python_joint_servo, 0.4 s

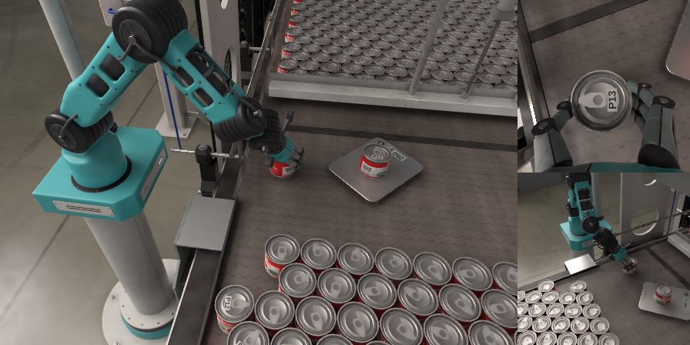R joints 11 39 107 -39 25 26, 521 81 55, 16 55 -82, 95 -30 -1, 68, tips 0 -45 121, 19 35 123, 0 39 123, -19 36 123. Camera 569 -644 726, -11 69 -71, 99 15 -1
arm.servo_j([0.200, 0.676, 1.867, -0.684, 0.432, 0.456])
arm.gripper.move(0.068)
arm.move_thumb(0.000, -0.045, 0.121)
arm.move_index(0.019, 0.035, 0.123)
arm.move_middle(0.000, 0.039, 0.123)
arm.move_ring(-0.019, 0.036, 0.123)

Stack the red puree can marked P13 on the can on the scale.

arm.servo_j([0.173, 0.604, 1.850, -0.635, 0.393, 0.671])
arm.gripper.move(0.054)
arm.move_thumb(0.000, -0.012, 0.116)
arm.move_index(0.019, 0.016, 0.120)
arm.move_middle(0.000, 0.018, 0.121)
arm.move_ring(-0.019, 0.017, 0.120)
